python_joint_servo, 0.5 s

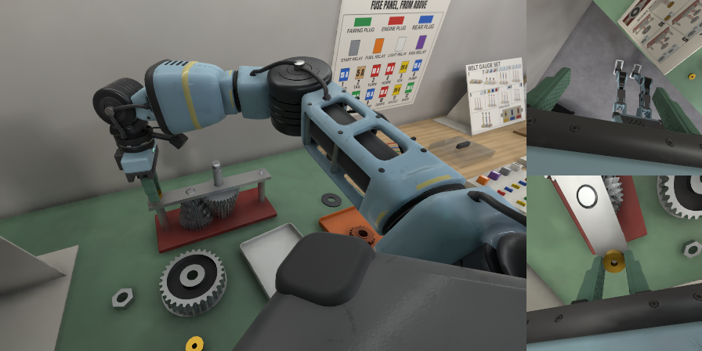R joints 129 35 -109 72 -76 85 -16, 609 -272 137, 0 -1 -100, -77 64 -1, 27. L joints 5 144 43 95 141 -94 37, 425 260 398, 0 0 -100, 0 -100 0, 110. Torso joints 428. Base. Head -54 36. Camera 154 -71 494, 48 -65 -58, -81 -59 0
right.servo_j([2.254, 0.607, -1.896, 1.254, -1.322, 1.479, -0.281])
right.gripper.move(0.027)
left.servo_j([0.084, 2.515, 0.759, 1.655, 2.458, -1.645, 0.651])
left.gripper.move(0.110)
torso.move(0.428)
base.move(0.000, 0.000, 0.000)
head.move(-0.937, 0.624)

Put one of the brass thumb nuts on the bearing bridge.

right.servo_j([2.303, 0.597, -1.972, 1.256, -1.267, 1.439, 0.788])
right.gripper.move(0.000)
left.servo_j([0.090, 2.518, 0.762, 1.647, 2.460, -1.653, 0.650])
torso.move(0.426)
head.move(-0.936, 0.624)
